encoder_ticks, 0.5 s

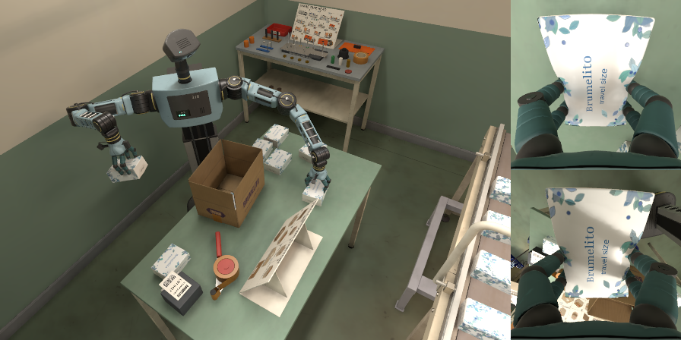R joints 115 80 -93 120 -76 95 59, 411 -297 350, 16 12 -98, -95 29 -12, 71, tips 18 -41 131, 19 46 131, -19 46 131, -19 -45 131. L joints 74 63 -103 51 -78 64 -140, 475 561 44, 0 1 -100, -60 -80 -1, 66, tips 18 41 131, 19 -41 131, -19 -42 131, -19 42 131. Torso joints 804. Base. Camera 1532 108 1338, -69 9 -72, 19 98 -6
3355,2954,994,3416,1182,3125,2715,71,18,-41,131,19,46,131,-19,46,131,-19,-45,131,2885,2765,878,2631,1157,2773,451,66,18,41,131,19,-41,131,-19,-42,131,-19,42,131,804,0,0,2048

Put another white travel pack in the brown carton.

3355,2955,994,3416,1182,3126,2715,56,18,-38,131,19,40,131,-19,41,131,-19,-40,131,2922,2797,880,2679,1134,2804,472,49,18,35,131,19,-35,131,-19,-35,131,-19,35,131,804,0,0,2048
